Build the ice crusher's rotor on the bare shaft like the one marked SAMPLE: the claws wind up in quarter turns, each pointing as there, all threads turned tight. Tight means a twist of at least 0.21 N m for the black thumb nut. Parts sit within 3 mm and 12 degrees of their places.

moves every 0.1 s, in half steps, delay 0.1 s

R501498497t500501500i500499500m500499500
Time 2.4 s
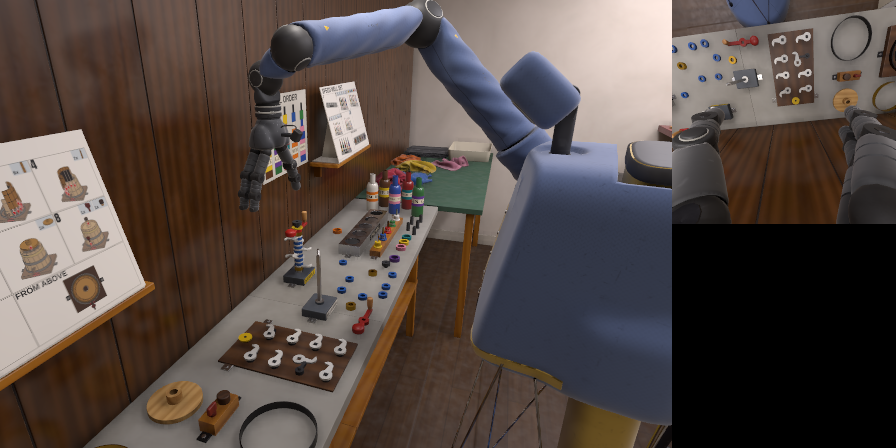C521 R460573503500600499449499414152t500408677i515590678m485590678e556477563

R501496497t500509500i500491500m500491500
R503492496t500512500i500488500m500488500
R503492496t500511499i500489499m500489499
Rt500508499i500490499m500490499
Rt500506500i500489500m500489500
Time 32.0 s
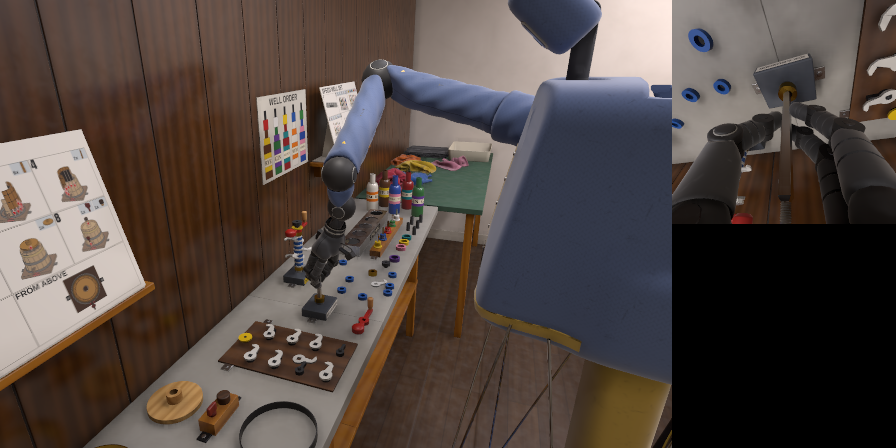C521 R483653541474594522435500424000t500489676i515515678m485505677e535514608

Rt500501499i500498499m500500501
Rt500500501i500501500m500503501
Rt500498501i500502500m500504501
Rt500497500i500504500m500505500
Rt500496500i500504500m500505500
Rt500491500i500509500m500513500
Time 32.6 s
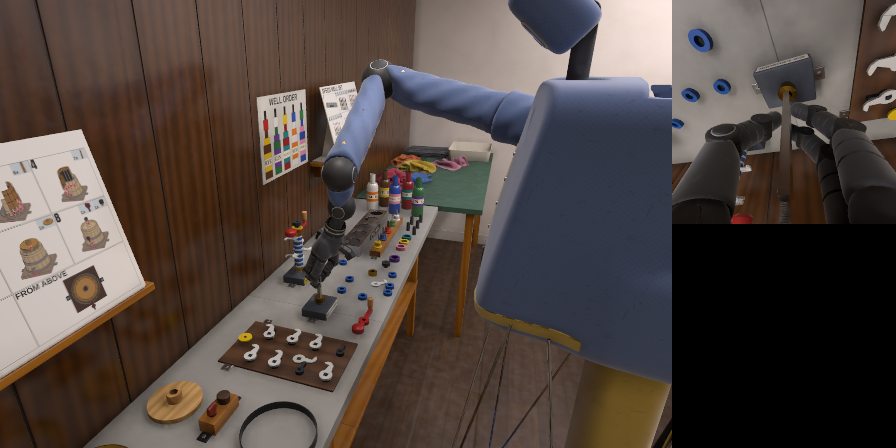C521 R483653541474594522435500424004t500486677i515518678m485508678e535514608

Rt500486500i500513500m500519500
Rt500488500i500509500
Ri500503500
hold
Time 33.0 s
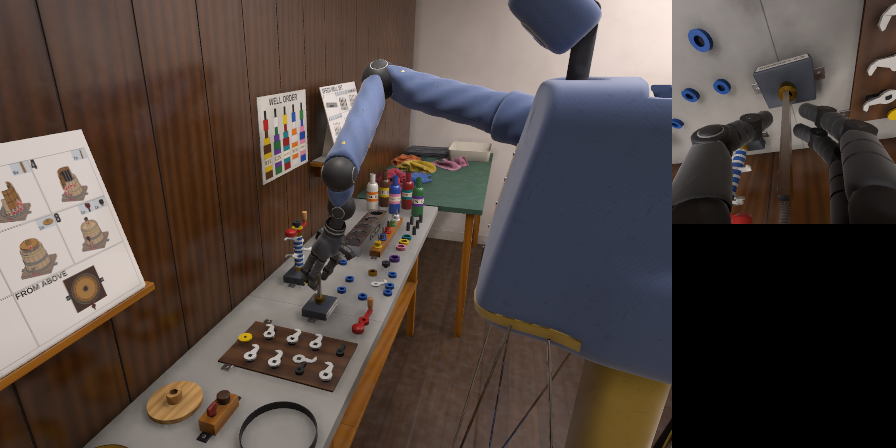C521 R483653541474594522435500424032t500472677i515529678m485525678e535514608

hold
Rt500499500m500501500
R507490492
R517476485
R526468476496496495500
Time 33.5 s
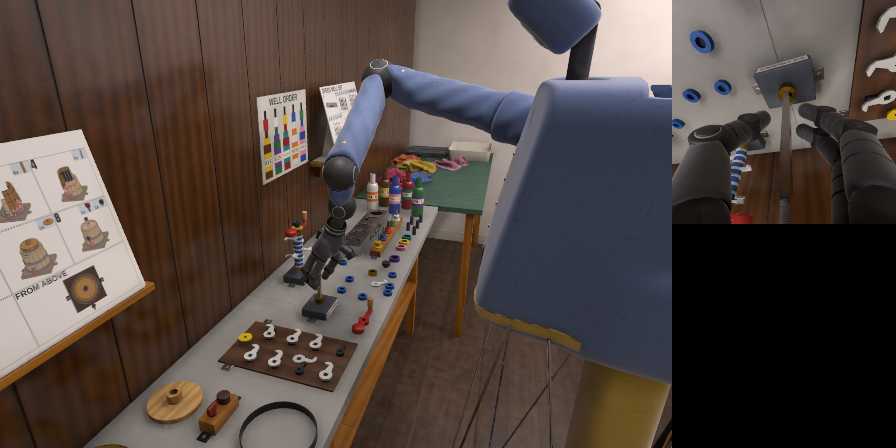C521 R484652540474594522435500424035t500470677i515528678m485528678e535514607

R536470470493490490500
R546482480490486487500
R551494500488484484500e549506557
R561508531484478476500e577514583
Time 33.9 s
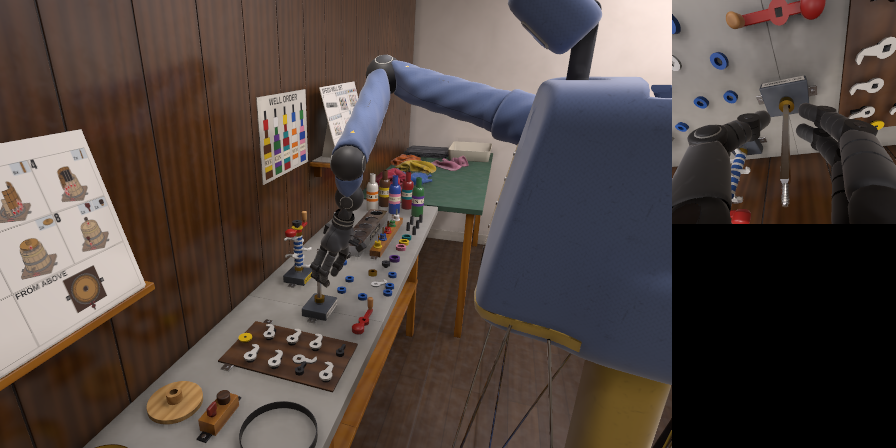C521 R492648536479596515441500419035t500470677i515528678m485528678e538511610

R569518558480472467500e601522601
R574528578481474469500e606530598
R574530587486482480500e605530587
R573532589493490490500e602528576
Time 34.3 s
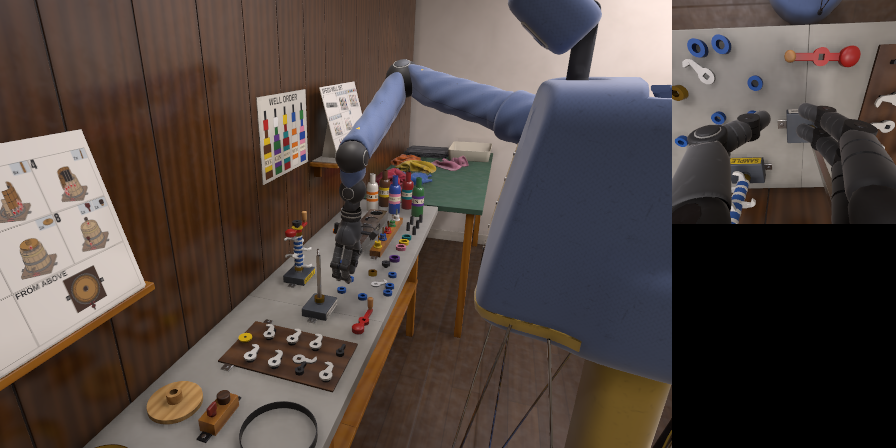C521 R507652549496600501457499410035t500470677i515528678m485528678e555514628

R573534589497496495500e604528570
R570534588e602528562
R568536587e602530556
R557536575e595546550
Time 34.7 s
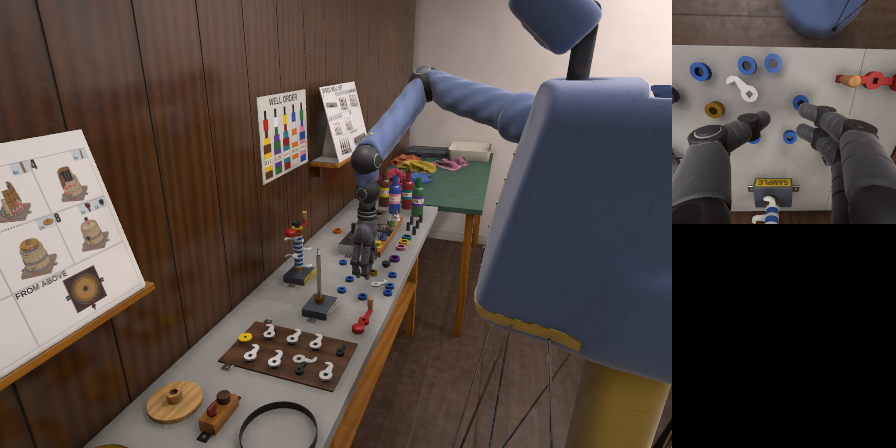C521 R522660568499600498459498409035t500470677i515528678m485528678e577520642

R547536557e581564541
R528534536e552556526
R514532516
R503522501
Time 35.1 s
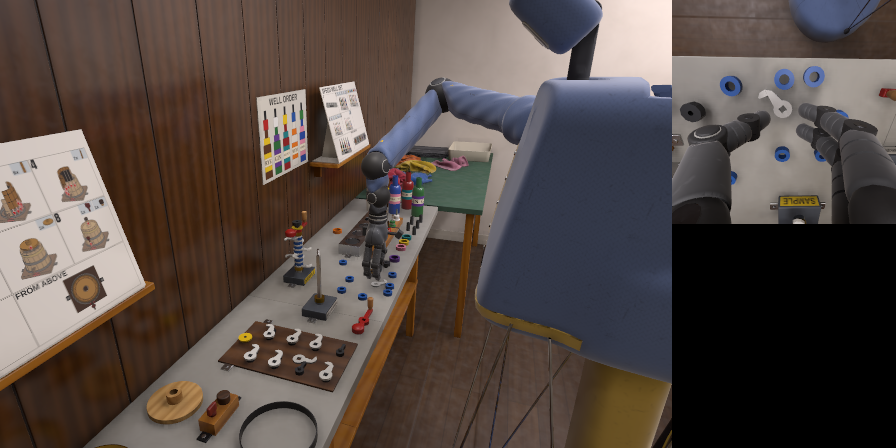C521 R530668579499600498459498409035t500470677i515528678m485528678e593530651

hold
hold
hold
hold
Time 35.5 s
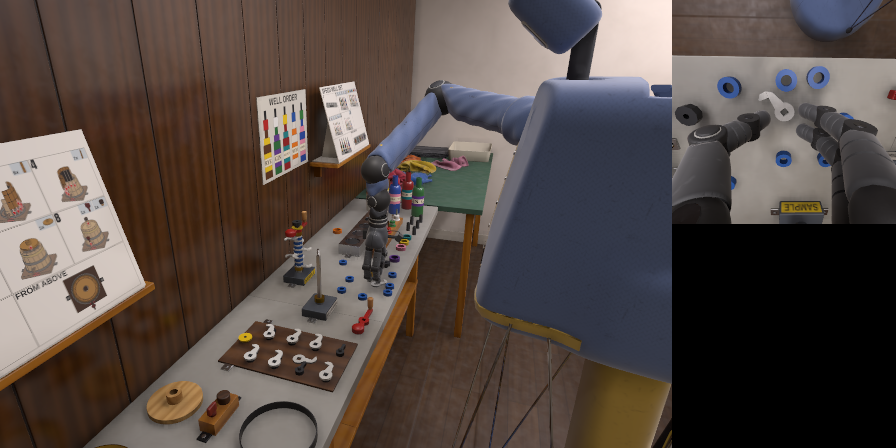C521 R530670579499600499459499409035t500470677i515528678m485528678e593532651

hold
hold
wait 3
R500484500
R498472501501500497500
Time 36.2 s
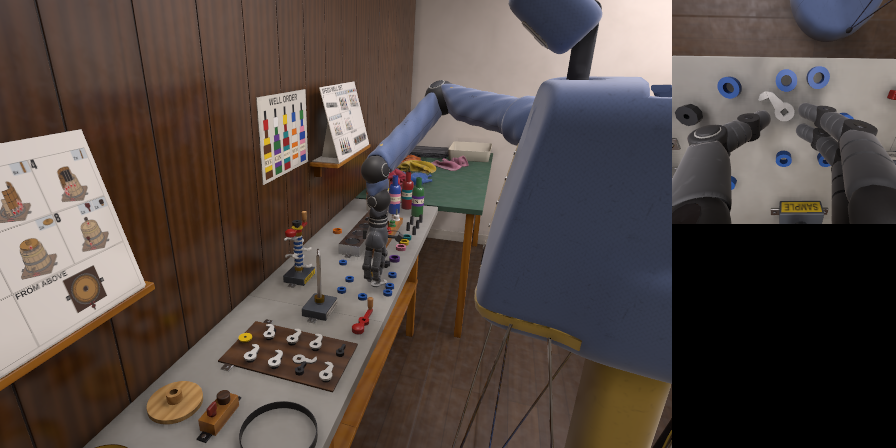C521 R530670579499600499459499409035t500470677i515528678m485528678e593532651

R496478500499500494500
R495496498500502491500
R497512499
R499518498500500496500
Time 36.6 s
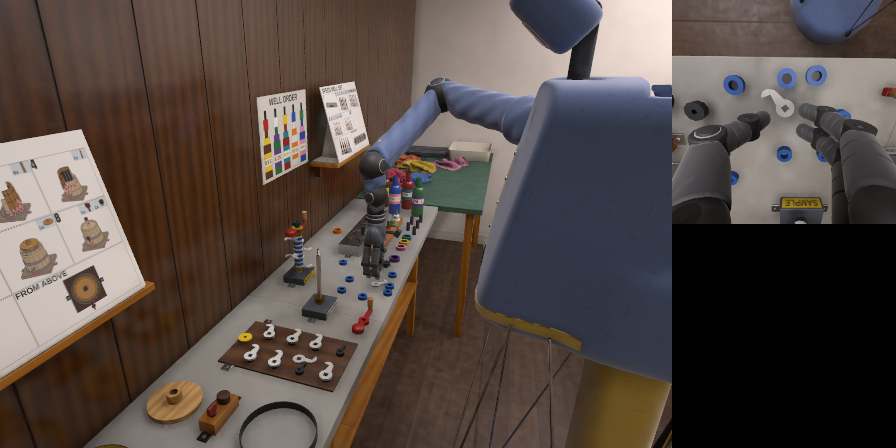C521 R529667580503600498459500409035t500470677i515528678m485528678e592530650

R502514499
hold
hold
hold
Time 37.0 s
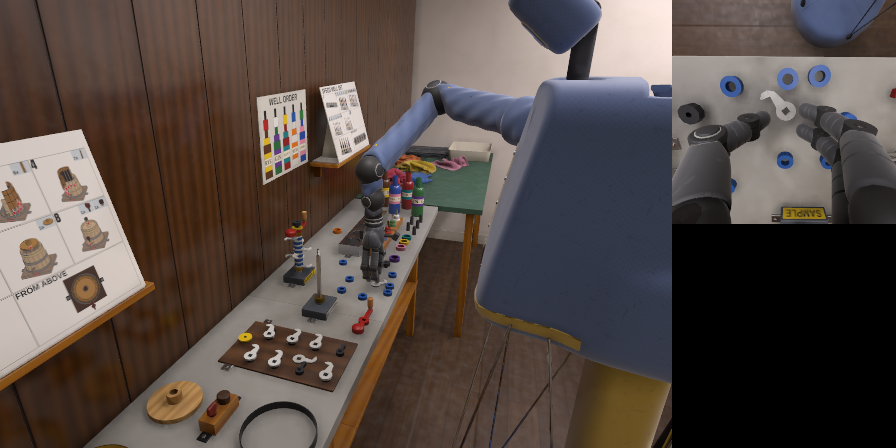C521 R529670580505600498459500409035t500470677i515528678m485528678e590532650

Rt500497501i500504501m500503501
Rt500483505i500518505m500518505
Rt500459506i500540505m500534505
Rt500447500i500547500m500551500
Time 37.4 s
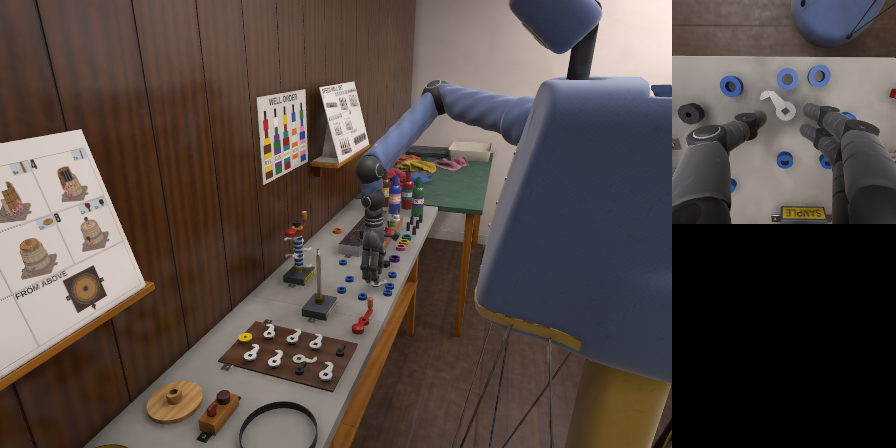C521 R529670580505600498459500409057t500460681i515539682m485539681e590532650

Rt500457494i500543495m500545495
hold
Rt500490496i500513496
Rm500504499
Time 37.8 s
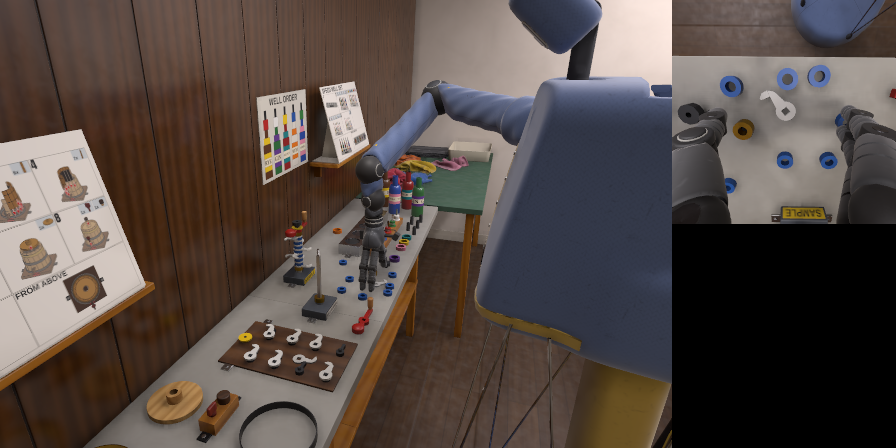C521 R529670580505600498459500409152t500410677i515588679m485588679e590532650

hold
Rt500509500i500492500m500491500
Rt500513500i500488500m500488500
Rt500512500i500488500m500489500
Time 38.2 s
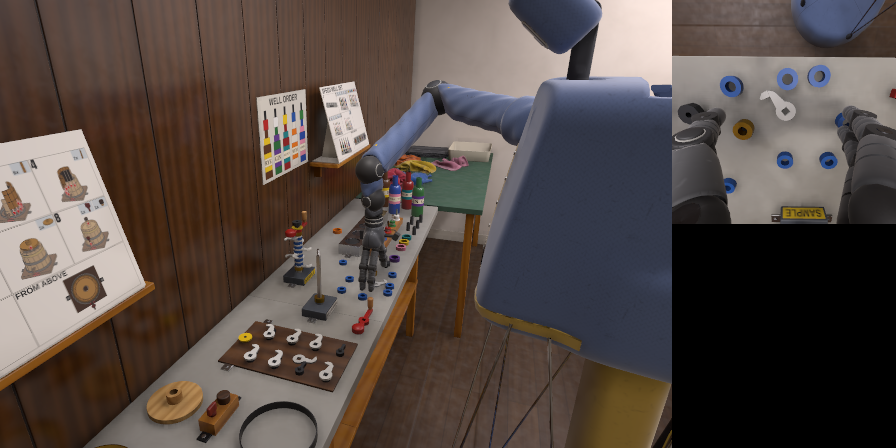C521 R529670580505600498459500409149t500413677i515585678m485584679e590532650

Rt500509500i500489500m500489500
Rt500507500i500489500m500489500
Rt500506500i500489500m500489500
Rt500506500i500489500m500489500
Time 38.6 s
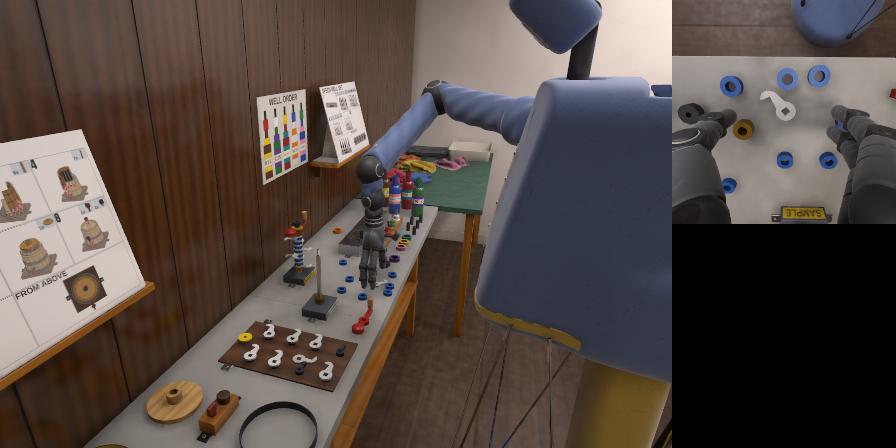C521 R529670580505600498459500409121t500426677i515570678m485570678e590532650

Rt500507500i500489500m500489500
Rt500507500i500488500m500489500
Rt500508500i500488500m500489500
Rt500508499i500488499m500489499
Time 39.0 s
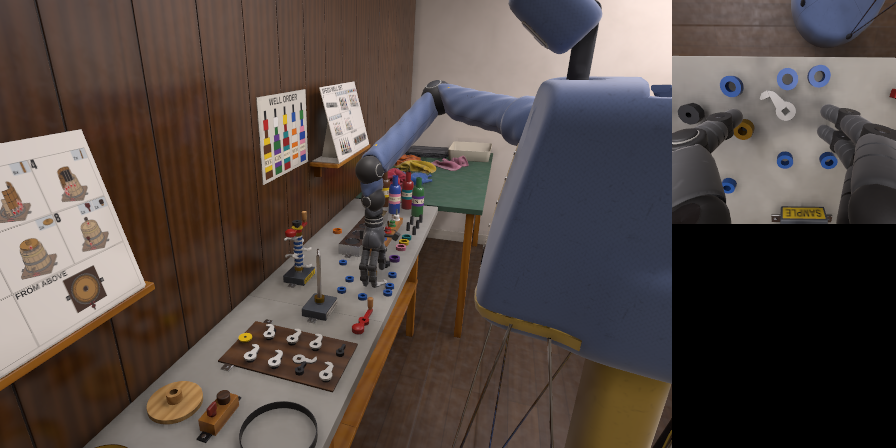C521 R529670580505600498459500409100t500434677i515556678m485557678e590532650

Rt500509499i500488493m500488495
Rt500509500i500488488m500488490
Rt500510500i500487484m500486483
Rt500510499i500489489m500489487
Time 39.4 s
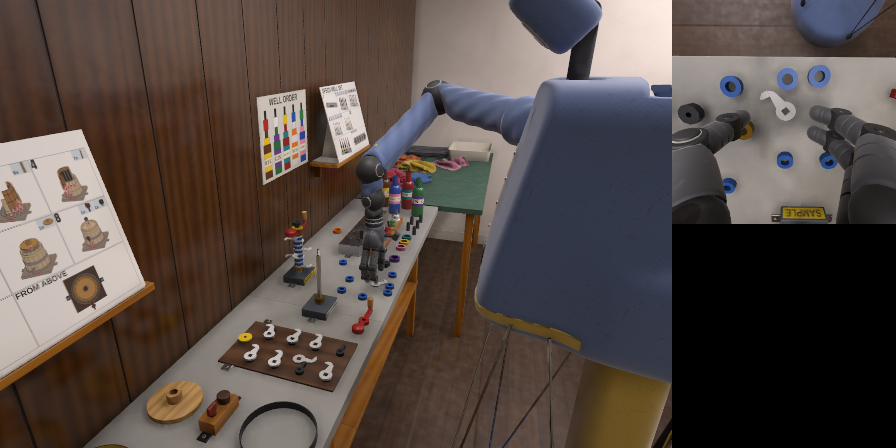C521 R529670580505600498459500409072t500445676i515539669m485541671e590532650

Rt500512491i500491494m500490493
Rt500512486i500498498m500497498
Rt500511484i500497499m500497499
Rt500510490
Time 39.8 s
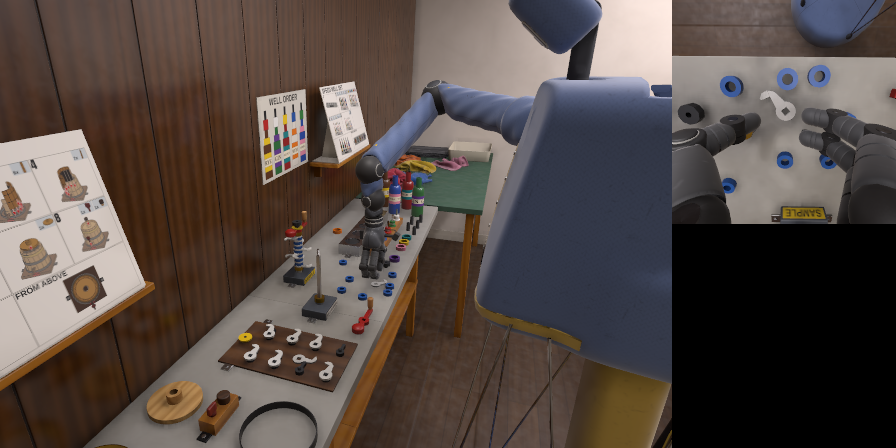C521 R529670580505600498459500409046t500461666i515530660m485530660e590532650

Rt500507497i500499500m500499500
Rt500499505i500497499m500496499
Rt500494504i500499500m500499500
Rt500500498i500500501
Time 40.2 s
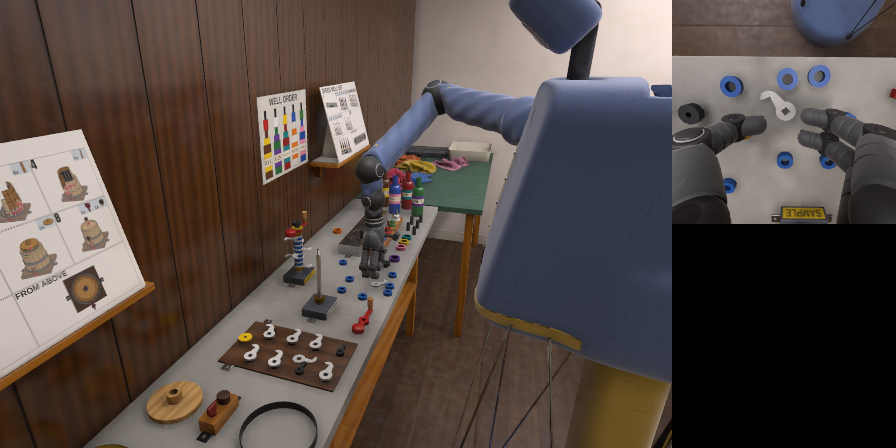C521 R529670580505600498459500409039t500466662i515528660m485528660e590532650

Rt500503496i500501501
Ri500501500
Rt500504499
hold
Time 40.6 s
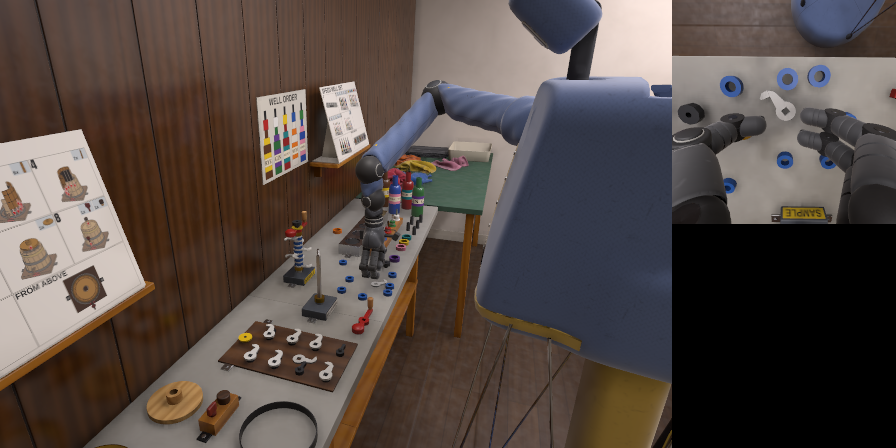C521 R529670580505600498459500409038t500468659i515528660m485528660e590532650

hold
hold
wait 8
R501518497497502499500
R503536496496502497500e499522503
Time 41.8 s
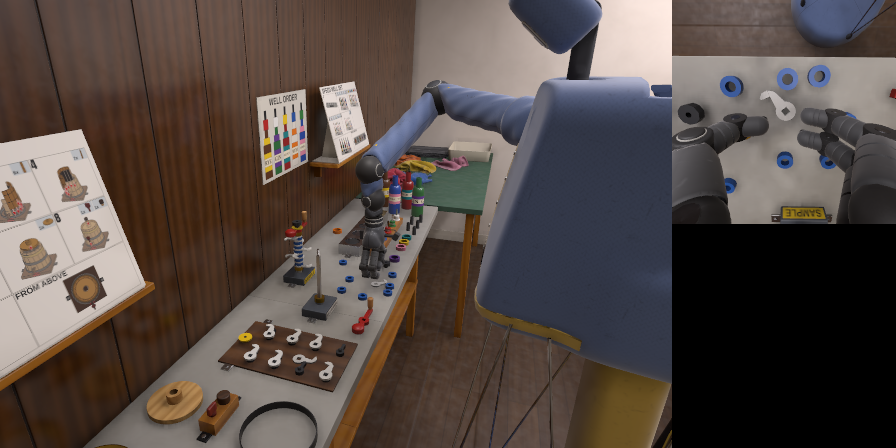C521 R529670580505600498459500409035t500470659i515528660m485528660e590532650

R504540498
R501530497
R503524496
R503520496498500501500
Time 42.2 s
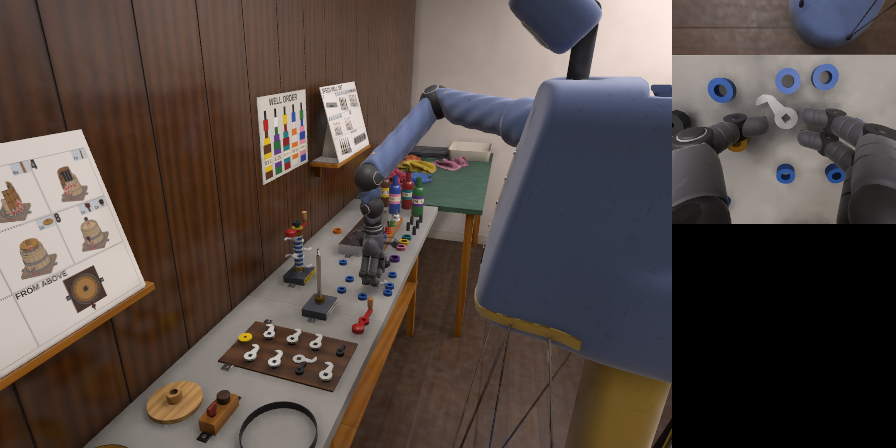C521 R530678580506600497458499409035t500470659i515528660m485528660e588536650

R501510497
R501502497500500500500
hold
Rt500504500i500495500m500496501
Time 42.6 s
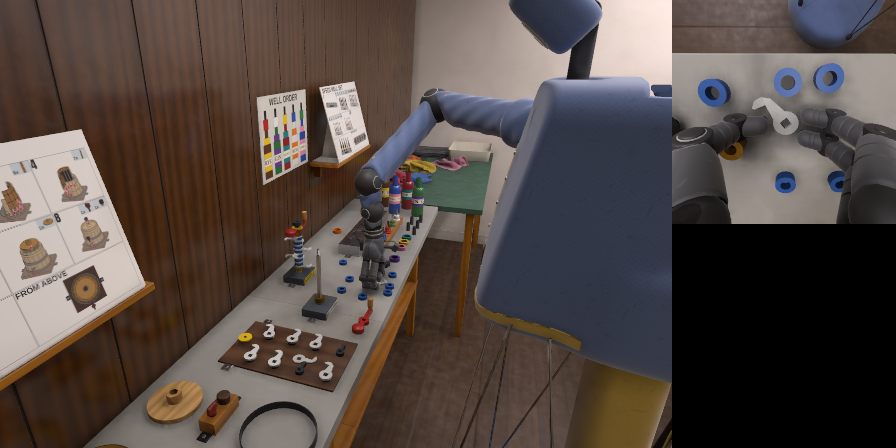C521 R530680580506600496458499409035t500470659i515528660m485528659e588539650

hold
Rt500504500i500495500m500496501
Rt500503500i500495500m500495500
Rt500503500i500495500m500495500
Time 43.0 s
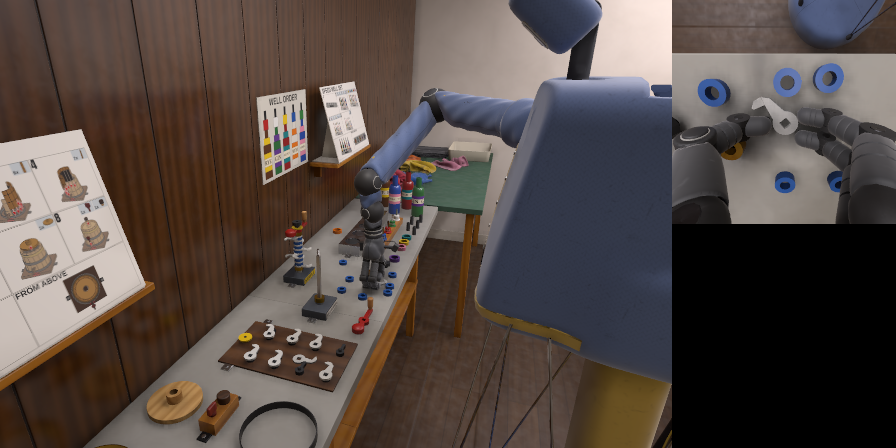C521 R530680580506600496458499409027t500474659i515524660m485524660e588539650

Rt500503500i500495500m500495500
Rt500504500i500495500m500496501
Rt500500499i500499499m500501500
Rt500502498i500498498m500499499
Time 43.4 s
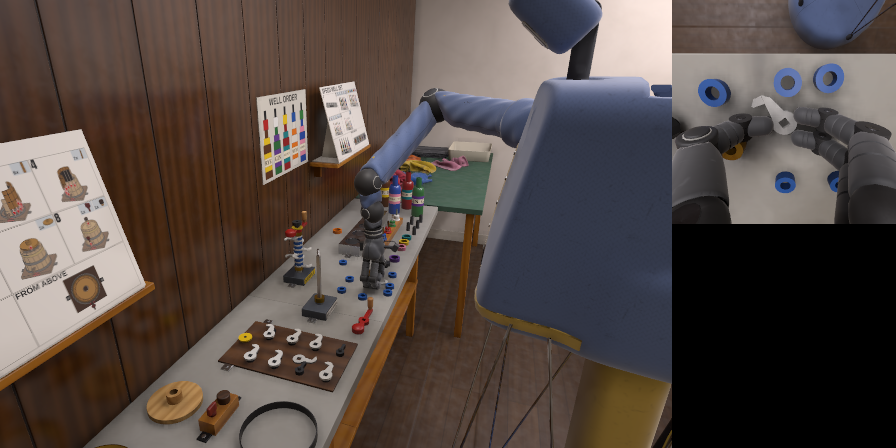C521 R530680580506600496458499409021t500476659i515520661m485520660e588538650

Rt500503497i500497497
Rt500504498i500496498m500497499
hold
hold
